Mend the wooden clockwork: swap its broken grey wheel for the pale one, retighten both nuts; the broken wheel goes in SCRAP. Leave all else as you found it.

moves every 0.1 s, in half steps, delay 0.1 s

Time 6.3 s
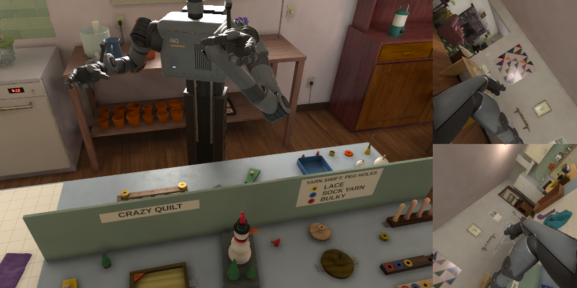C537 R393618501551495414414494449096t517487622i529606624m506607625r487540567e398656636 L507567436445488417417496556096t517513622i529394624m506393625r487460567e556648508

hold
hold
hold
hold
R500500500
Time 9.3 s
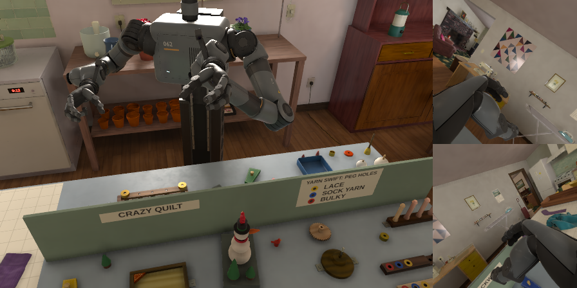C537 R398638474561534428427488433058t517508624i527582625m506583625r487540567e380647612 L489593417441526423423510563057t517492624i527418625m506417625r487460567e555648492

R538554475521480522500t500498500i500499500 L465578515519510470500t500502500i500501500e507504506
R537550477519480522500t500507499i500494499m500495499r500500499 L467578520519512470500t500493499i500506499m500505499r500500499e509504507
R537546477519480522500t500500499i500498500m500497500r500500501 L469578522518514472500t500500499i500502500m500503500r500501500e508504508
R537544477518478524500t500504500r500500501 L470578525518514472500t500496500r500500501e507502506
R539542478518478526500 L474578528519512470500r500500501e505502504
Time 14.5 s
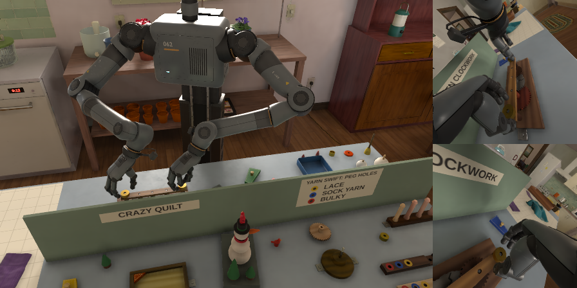C537 R419707457500600500421500439043t517517624i526576625m506576625r487540566e371646532 L471708466500600500579500561042t517483624i526424625m506424625r487460567e575637498

R500510500500508500500e504492487 L500512500
R499506502 L499506502500502500500
L499502502
R500500500500500500500
R500500500
Rt500503500i500497500m500497500 Lt500497500i500503500m500503500
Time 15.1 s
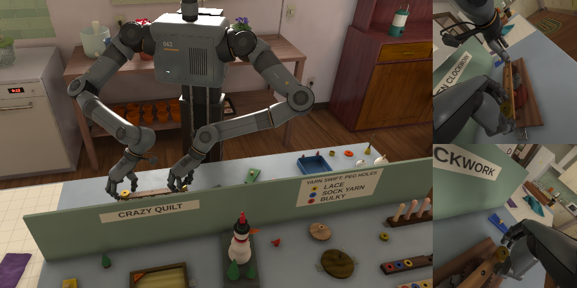C537 R418709457500600500417500444043t517517624i526576625m506576625r487540566e372645529 L471710466500600500583500556042t517483624i526424625m506424625r487460567e575636497

Rt500506500i499495500m500495500 Lt500494500i499505500m500505500
Ri499494500m500495500 Li499506500m500505500
Rt500505500i499494500m500495500 Lt500495500i499506500m500505500
Rt500505500i499494500m500495500 Lt500495500i499506500m500505500
Rt500505500i499494500m500495500 Lt500495500i499506500m500505500
Rt500505500i500499500m500495500 Lt500495500i499506500m500505500
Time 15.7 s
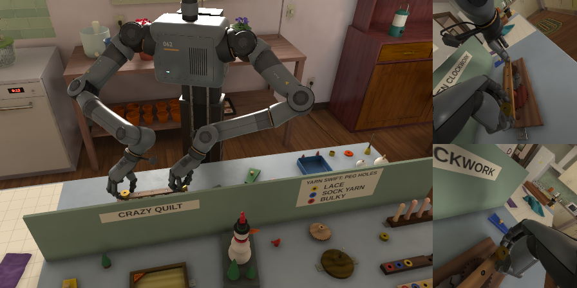C537 R418709457500600500417500444029t517524624i526569625m506569625r487540566e372645529 L471710466500600500583500556028t517476624i525432625m506431625r487460567e575636497

Rt500502500m500495500 Lt500500499i500501500m500502500
Rt500504499i500494499m500498499 Lt500491497i500505498m500503498r500500499
Rt501512497i499490498m500495498r500500498 Lt501482495i499509497m500507497r500500497
Rt501517495i499488497m500493497r500500497 Lt502476493i499512496m500510496
Rr500500497 Lr500500497
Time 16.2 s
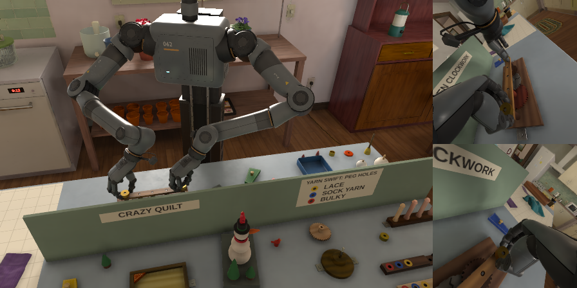C537 R418709457500600500417500444023t517527624i525567625m506565625r487540565e372645529 L471710466500600500583500556023t517474623i525435625m506434624r487460565e575636497

Rr500500497 Lm500510496r500500497
Rr500500497 Lr500500497
Rr500500497 Lr500500497
R502498501500498500500
R502498501500492500500r500500497e491484495 L500498500499492502500r500500497
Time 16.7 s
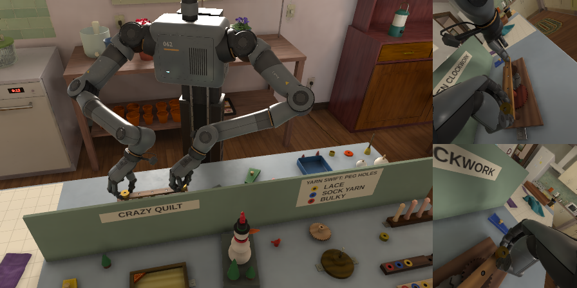C537 R418709457500600500417500444022t517528624i525567625m506565625r487540561e372645529 L471710466500600500583500556022t517473623i525435625m506434624r487460561e575636497

R502498501500482500500i499488497m500493497e482468491 L500498500499482502500
R502498501500470500500t502517495i499487497m500492497r500501498e474454491 L501498498500472500500
R500498500500460500500t502515496i499488497m500493497 L499496498500460500500t503478493r500499498
R500498500499442498500r500501499 L499496498500442500500
R501498498499426498500 L501496498500426500500e464562525
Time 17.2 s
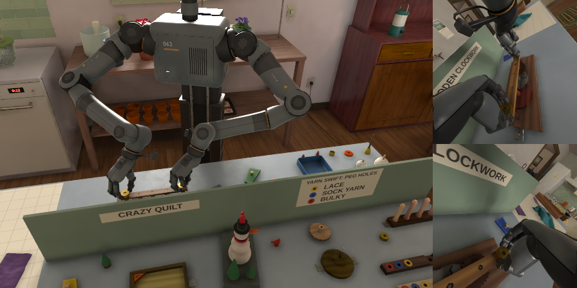C537 R418709457500600500435500424022t516528624i525567625m506565624r487541558e367637528 L471710466500600501565500576022t517473623i525435625m506434624r487459557e574642501

R501498498500420500500t503516495r500501499 L499496498498418499500r500498499
R501498498500420500500t503519494i499488496m500492497 L499496496498418499500
R502498499500418500500t503521494i499487496m500491497r500501499 L501494496500418500500e432560521
R502498499501420498500t504522493i499486496m500491496e480444505 L501494496500422500500
R502498499499436498500 L501494498501436498500
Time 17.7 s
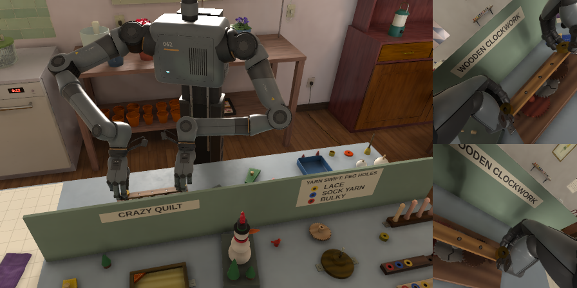C537 R418709457499600501506501400022t516527623i525566625m506565624r486543556e357624535 L470710466499600501494499600022t517474623i525435625m506435624r486457556e560660508

R502496499498454499500 L501494498501454498500
R502496499498474499500 L501494498498476499500
Rt503519494i499488496m500493497
Rt503522493i499487496
Rt503523493m500492497
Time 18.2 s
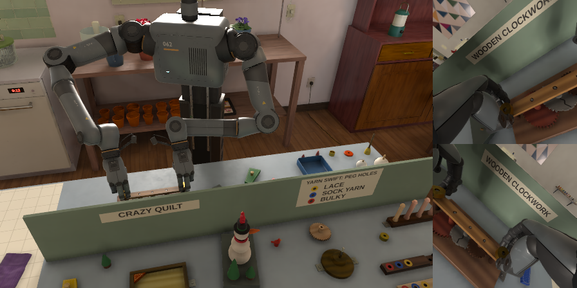C537 R418709457500600500535500406022t517527624i525566625m506564624r486543556e355616534 L470710466500600500465500594022t517474623i525435625m506435624r486457556e549666511

Rt502518495i499490497m500494498 Lt502483496i499508498m500507498
R503496497t501506499i500497499m500498499 L501494496t501494499i500503499m500502499
R504496495t500499500i500501500m500501500 L502494494t500501500i500499500m500499500
R502496492t500499500i500502500m500502500 L502494494t500501500
R502496492t500499500i500502500m500503500 L502496494t500500499i500497500m500498500
R500498492t500500499i500503500m500503500 L500500492t500500499i500497500m500497500
R499498489t500498499i501506500m500506500r500499502 L498500491t501502499i501493500m500494500r500501502
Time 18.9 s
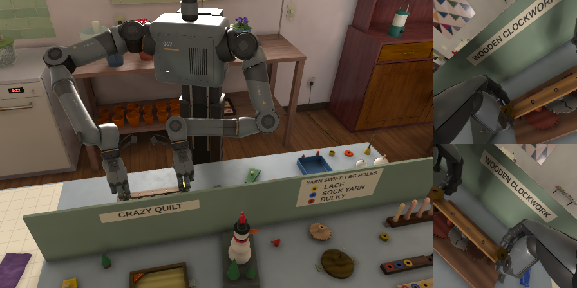C537 R418709456500600500535500406029t517521624i525568625m506566624r486543556e356616534 L470709465500600500466500594028t516478624i525434625m506433624r486457556e549666511

R497498489t500497499i501507500m500507500r500499505 L498500491t501503499i501493500m500493500r500501505
R496498486m500506500r500497506 L497500487r500501505
R493500473500504500500i500502500r500498506 L492500475500504500500t501499500i500497500r500501505
R492500462500506500500t500504500r500499505 L489500464500506500500r500501505
R504500457500506500500r500500504 L501500459500506500500t501494500r500501505
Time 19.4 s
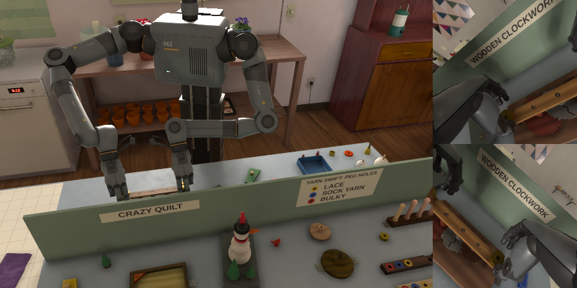C537 R417708452500600499533499406046t517512624i526575625m506574624r487540562e356617532 L469709461500600500467500594044t517487623i526426625m506426624r487458562e548665509

R521500462500506500500t502510500 L519500462502508501500t500492500e519484483
R539500480500506500500t503510500 L535502479502508501500t499492500e538484492
R545500502502506501500t504507500 L544502498500508500500
R537500523500508500500t504503500 L539502523500508500500t496497499
R518500538500508500500t503500500 L521500537500508500500t496500500
